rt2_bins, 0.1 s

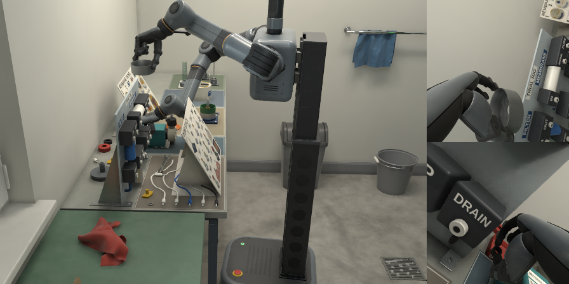R 624 12 75, 25 0 -97, 95 19 25, 6, tips 16 29 108, 25 59 109, 6 44 67, -13 40 59. L 492 337 515, 22 37 -90, -92 38 -7, 51, tips 17 -2 124, 28 -95 125, 6 -45 63, -14 -43 56. Base. Camera -4 1917 949, 14 -90 -41, -99 -16 1

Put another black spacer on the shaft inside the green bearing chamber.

0 130 125 138 129 128 131 255 128 128 128 128 128 128 128 128 128 128 128 128 128 128 128 128 128 128 159 128 128 128 128 128 128 128 128 128 128 128 128 128 128 128
